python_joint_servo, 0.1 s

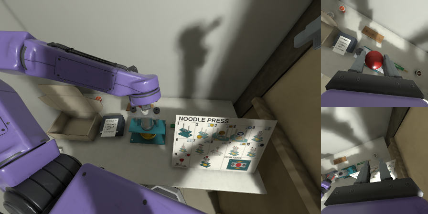R joints 156 42 66 90 83 108 3, 499 -199 575, 50 5 -87, 11 -99 0, 28. L joints 153 43 47 138 65 94 87, 413 206 303, 44 32 -84, 58 -81 0, 50. Torso joints 744. Base. Camera 121 25 693, 58 20 -79, 33 -94 0
right.servo_j([2.716, 0.729, 1.149, 1.576, 1.452, 1.889, 0.055])
right.gripper.move(0.028)
left.servo_j([2.672, 0.745, 0.824, 2.401, 1.142, 1.648, 1.519])
left.gripper.move(0.050)
torso.move(0.744)
base.move(0.000, 0.000, 0.000)

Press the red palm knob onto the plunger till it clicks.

right.servo_j([2.715, 0.727, 1.149, 1.574, 1.452, 1.888, 0.055])
left.servo_j([2.655, 0.742, 0.816, 2.407, 1.124, 1.636, 1.540])
left.gripper.move(0.040)
